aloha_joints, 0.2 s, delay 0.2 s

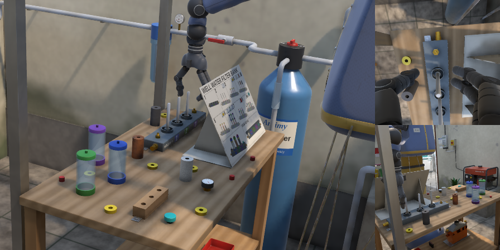R joints 93 54 -121 78 -62 7 -56, 800 -574 130, -1 0 -100, -99 13 1, 74, tips 0 -54 177, 15 42 173, -15 42 173. Torso joints 884. Base. Camera -21 1427 798, 36 -87 -35, -91 -41 8
[1.620, 0.934, -2.117, 1.369, -1.087, 0.125, -0.984, 0.49, 0.000, -0.054, 0.177, 0.015, 0.042, 0.173, -0.015, 0.042, 0.173, 0.884, 0.000, 0.000, 0.000]

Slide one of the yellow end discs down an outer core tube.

[1.571, 0.950, -2.080, 1.274, -1.091, 0.141, -0.831, 0.32, 0.000, -0.036, 0.160, 0.015, 0.031, 0.160, -0.015, 0.031, 0.160, 0.884, 0.000, 0.000, 0.000]
